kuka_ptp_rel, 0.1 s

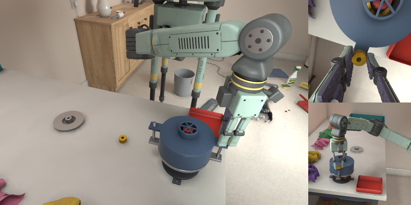R joints 13 108 -77 75 -76 107 -44, 733 258 154, 0 0 -100, -94 -35 0, 23. Torso joints 513. Base. Camera 1104 176 489, -77 -23 -59, -32 95 4

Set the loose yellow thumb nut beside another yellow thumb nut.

PTP_REL {A1 -0.19, A2 -0.67, A3 0.83, A4 -0.23, A5 -0.54, A6 0.75, A7 -13.00}
GRIP(18.8)
